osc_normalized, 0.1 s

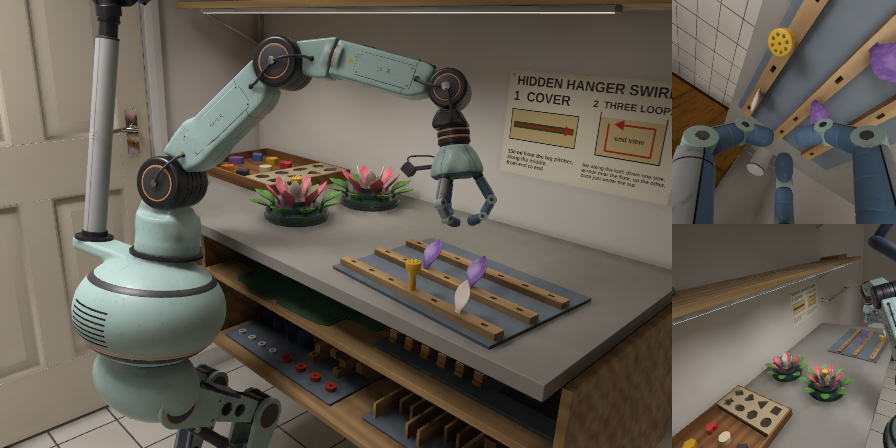R 97 -646 151, -21 -27 -94, 97 -19 -16, 24, tips 0 -20 133, 17 10 133, -17 10 133. Base. Camera -883 -1067 499, 77 55 -32, 59 -81 2

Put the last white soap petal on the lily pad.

[-0.083, -0.089, -0.041, 0.008, 0.002, -0.011, 0.67, 0.000, 0.000, 0.000, 0.000, 0.000, 0.000, 0.000, 0.000, 0.000, 0.000, 0.000, 0.000]
